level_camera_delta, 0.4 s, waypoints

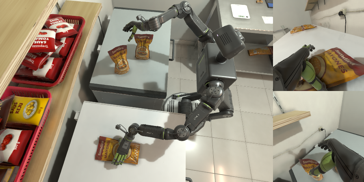R -71 785 845, -65 72 -24, -34 0 94, 88, tips 15 -5 124, 21 98 126, 4 99 125, -12 99 121, -27 95 107. L -151 1157 136, -48 87 -11, 19 23 96, 96, tips 15 37 106, 22 -130 107, 4 -130 108, -13 -131 104, -31 -124 84. Camera 1177, -1 89 46, 100 1 0

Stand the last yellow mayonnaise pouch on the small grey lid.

R500500500500500500499t500500500i500500500m500500500l499503498 L499513496517500497500t500499501i500500500m500500500l500500500
